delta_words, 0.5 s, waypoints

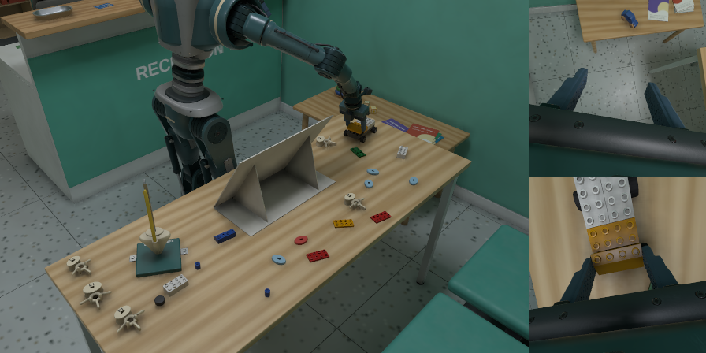R 377 942 1630, 23 93 28, 77 0 -63, 62. L 0 638 2180, 49 85 19, 37 -1 -93, 78. Base. Camera 1006, 0 59 80, 100 0 0

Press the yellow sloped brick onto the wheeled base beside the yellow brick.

R down 10 tipaway 0 close 10 L right 0 B500500500
